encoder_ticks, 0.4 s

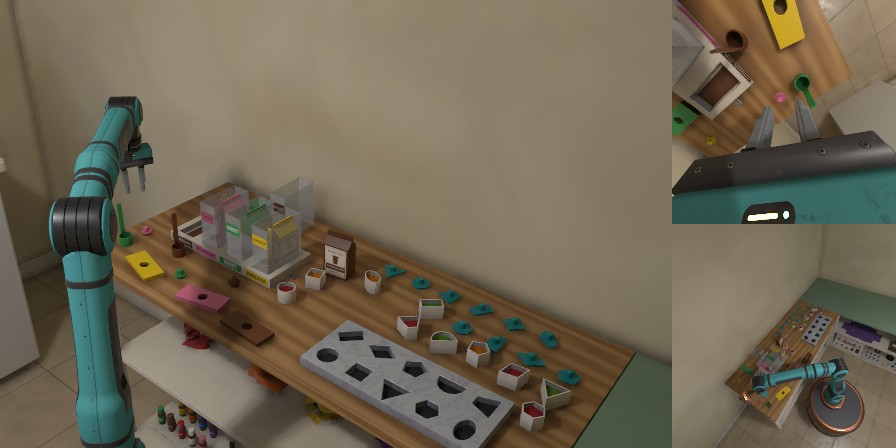R joints -65 6 85 0 89 -20, 341 595 184, 0 -1 -100, -100 9 0, 30. Base. Camera -104 -1220 1103, 45 74 -50, 86 -51 2
1310,2115,3019,2044,3059,1819,30,0,0,2048

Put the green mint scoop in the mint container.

1260,2127,3017,2048,3045,1699,30,0,0,2048
